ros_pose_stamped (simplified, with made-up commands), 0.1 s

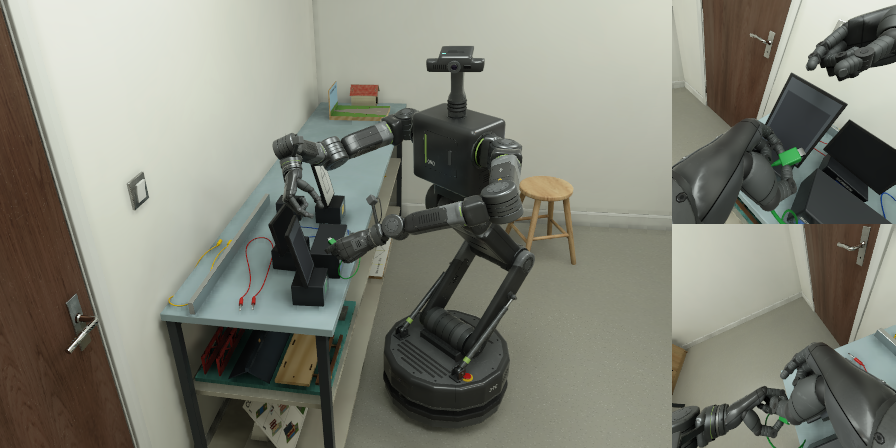R 625 24 309, -36 69 -62, 93 21 -31, 17, tips 15 24 124, 15 69 125, 7 44 74, -10 40 66, -22 39 59. L 573 40 166, 1 -83 -55, -100 -4 5, 6, tips 18 -32 107, 18 -59 108, 6 -45 63, -10 -43 56, -22 -42 51. Base. Camera 1453 1301 1078, -51 -72 -47, -80 60 -5
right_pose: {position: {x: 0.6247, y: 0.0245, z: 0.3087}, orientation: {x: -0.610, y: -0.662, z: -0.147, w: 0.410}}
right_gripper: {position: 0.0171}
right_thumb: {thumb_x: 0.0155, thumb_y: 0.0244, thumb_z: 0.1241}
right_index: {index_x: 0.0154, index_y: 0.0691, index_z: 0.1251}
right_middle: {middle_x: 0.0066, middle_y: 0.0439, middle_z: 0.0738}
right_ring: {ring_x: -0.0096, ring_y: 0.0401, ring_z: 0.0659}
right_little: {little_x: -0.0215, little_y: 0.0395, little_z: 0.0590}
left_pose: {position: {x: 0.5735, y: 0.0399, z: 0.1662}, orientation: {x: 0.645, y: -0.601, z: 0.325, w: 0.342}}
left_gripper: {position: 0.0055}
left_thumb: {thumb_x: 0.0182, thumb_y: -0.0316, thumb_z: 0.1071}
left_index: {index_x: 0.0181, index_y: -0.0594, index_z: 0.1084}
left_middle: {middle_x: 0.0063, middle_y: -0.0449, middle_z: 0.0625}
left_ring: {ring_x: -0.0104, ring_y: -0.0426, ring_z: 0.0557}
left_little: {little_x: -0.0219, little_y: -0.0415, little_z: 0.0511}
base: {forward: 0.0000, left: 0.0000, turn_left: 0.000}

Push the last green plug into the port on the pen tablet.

right_pose: {position: {x: 0.6305, y: 0.0249, z: 0.3050}, orientation: {x: -0.605, y: -0.678, z: -0.159, w: 0.386}}
right_gripper: {position: 0.0167}
right_thumb: {thumb_x: 0.0157, thumb_y: 0.0245, thumb_z: 0.1241}
right_index: {index_x: 0.0153, index_y: 0.0689, index_z: 0.1251}
right_middle: {middle_x: 0.0066, middle_y: 0.0439, middle_z: 0.0740}
right_ring: {ring_x: -0.0096, ring_y: 0.0403, ring_z: 0.0653}
right_little: {little_x: -0.0214, little_y: 0.0395, little_z: 0.0591}
left_pose: {position: {x: 0.5656, y: 0.0427, z: 0.1705}, orientation: {x: 0.707, y: -0.552, z: 0.319, w: 0.308}}
left_gripper: {position: 0.0000}
left_thumb: {thumb_x: 0.0212, thumb_y: -0.0562, thumb_z: 0.0909}
left_index: {index_x: 0.0245, index_y: -0.0331, index_z: 0.0900}
left_ring: {ring_x: -0.0101, ring_y: -0.0425, ring_z: 0.0557}
left_little: {little_x: -0.0213, little_y: -0.0410, little_z: 0.0519}
base: {forward: -0.0001, left: 0.0000, turn_left: 0.000}
